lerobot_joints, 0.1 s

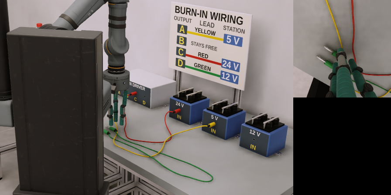R joints -40 84 42 140 -1 -2 -87, 357 -69 43, 0 0 -100, 72 -70 0, 30. Torso joints 857. Base. Camera -1165 -373 714, 93 12 -35, 13 -99 3
{"j1.pos": -40.2, "j2.pos": 84.1, "j3.pos": 42.4, "j4.pos": 139.7, "j5.pos": -1.1, "j6.pos": -2.4, "j7.pos": -87.5, "grip.pos": 24, "t1.pos": 857.1, "forward.pos": 0.0, "left.pos": 0.0, "turn_left.pos": 0.0}

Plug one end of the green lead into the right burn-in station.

{"j1.pos": -41.7, "j2.pos": 86.6, "j3.pos": 47.4, "j4.pos": 138.8, "j5.pos": 2.1, "j6.pos": -7.2, "j7.pos": -89.3, "grip.pos": 24, "t1.pos": 857.1, "forward.pos": 0.0, "left.pos": 0.0, "turn_left.pos": 0.0}
